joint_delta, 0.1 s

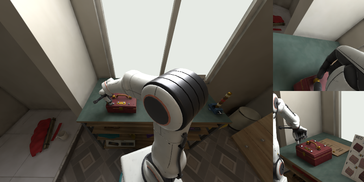R joints -21 4 121 -11 21 -6, 576 207 108, 3 -8 -100, 91 42 -1, 2, tips 24 49 155, 26 81 157, 9 64 89, -15 61 80, -31 59 73. Torso joints 496. Base. Camera 21 132 708, 70 -22 -67, -30 -95 0

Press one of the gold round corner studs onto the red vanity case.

R500498498501504497498t501504498i501495498m500500500r500500500l501500500
